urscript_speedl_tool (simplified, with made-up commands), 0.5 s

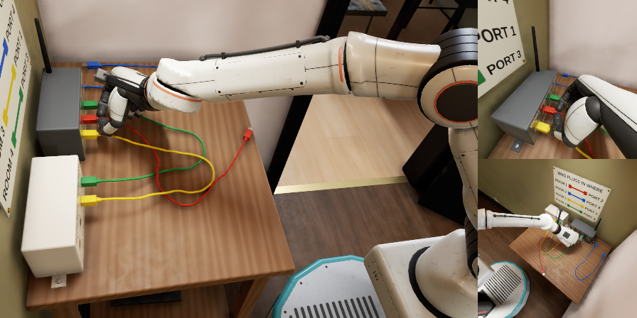R -194 672 624, -49 87 -12, -20 2 98, 0, tips 24 55 154, 26 80 155, 9 61 100, -14 57 89, -30 56 80. Base. Camera 717, 12 76 64, 99 -16 0

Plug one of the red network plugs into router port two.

speedl(in_tool([0.005, -0.003, 0.003, 0.00, 0.00, 0.00]), a=5)
rq_move(255)
set_thumb([0.000, 0.002, -0.002])
set_index([0.000, 0.000, 0.000])
set_middle([0.000, -0.001, -0.009])
set_ring([-0.001, 0.003, -0.012])
set_little([-0.002, 0.003, -0.008])
set_base([0.000, 0.000, 0.000])
